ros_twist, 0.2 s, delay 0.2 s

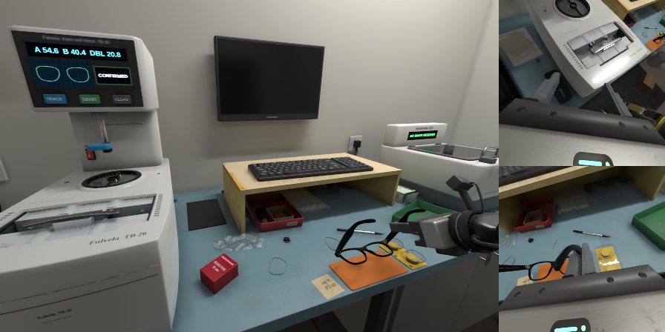R 399 -506 106, 87 -6 -50, -6 -100 2, 3. L 429 314 274, 51 -54 -67, -73 -68 0, 80. Base. Head -20 17. Camera 128 -32 384, 90 -33 -29, -34 -94 0

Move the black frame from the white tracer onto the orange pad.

right_twist: {linear: {x: 0.001, y: -0.002, z: -0.001}, angular: {x: 0.00, y: 0.00, z: 0.00}}
right_gripper: {position: 0.000}
left_twist: {linear: {x: 0.000, y: 0.000, z: 0.000}, angular: {x: 0.00, y: 0.00, z: 0.00}}
left_gripper: {position: 0.080}
cmd_vel: {linear: {x: 0.000, y: 0.000}, angular: {z: 0.00}}
head: {pan: 0.00, tilt: 0.00}
